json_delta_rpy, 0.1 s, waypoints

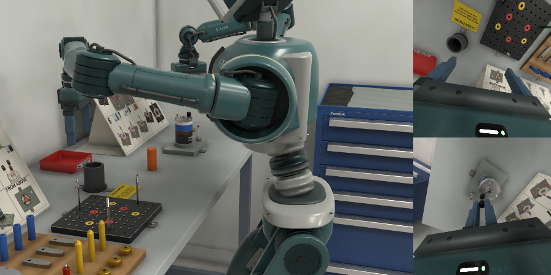R 273 -473 174, 0 0 -100, 84 54 0, 12. L 483 21 188, 0 0 -100, 0 100 0, 110. Base. Camera 28 1324 570, 10 -95 -28, -99 -10 1

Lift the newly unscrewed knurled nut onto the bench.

{"right": {"position": {"x": -6.5, "y": -31.9, "z": -21.0}, "rotation": {"roll": -0.4, "pitch": 0.2, "yaw": -25.0}, "grip": 0.00}, "left": {"position": {"x": 0.1, "y": -0.1, "z": 0.0}}, "base": {"forward": 0.8, "left": 0.5, "turn_left": 0.0}}
